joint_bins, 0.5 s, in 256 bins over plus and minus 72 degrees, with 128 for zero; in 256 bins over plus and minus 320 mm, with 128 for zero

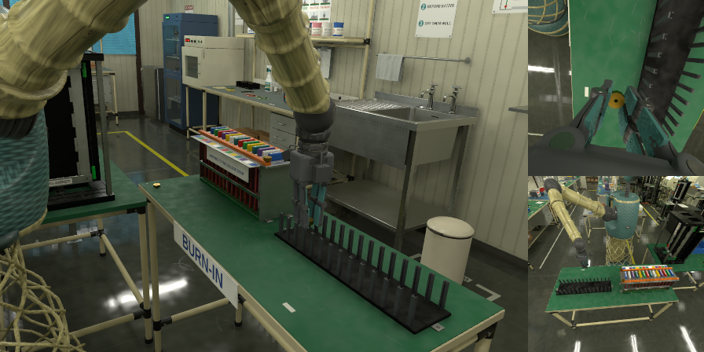R joints 161 57 -6 116 -71 -54 -46, 571 -539 168, 0 -1 -100, 94 -33 1, 21. Torso joints 671. Base. Camera -85 -1080 538, 65 69 -32, 73 -68 4

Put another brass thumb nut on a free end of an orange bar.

121 119 157 132 137 117 88 0 128 128 128 128
